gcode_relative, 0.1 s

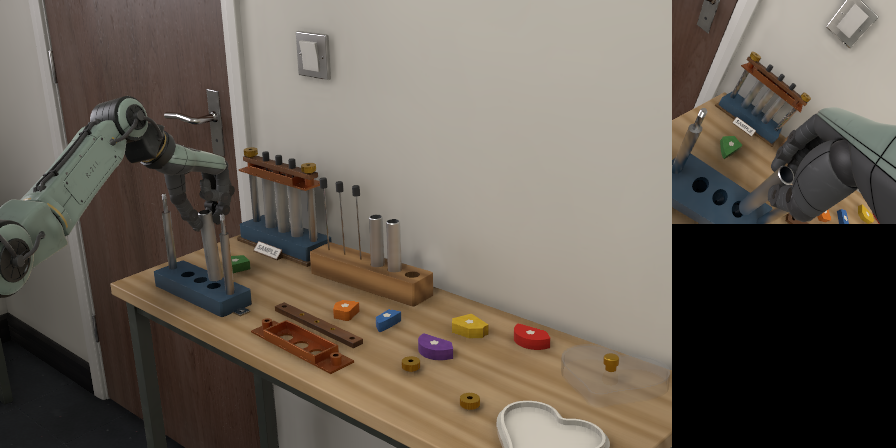R 610 277 166, 14 2 -99, 98 14 14, 15, tips 20 38 148, 31 72 150, 8 72 150, -14 52 68. Base. Camera -97 -1155 749, 53 77 -36, 81 -58 -5

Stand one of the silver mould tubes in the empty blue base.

G91 G1 X-1.4 Y2.4 Z-2.8 A0.0 B0.0 C0.0 S0.2
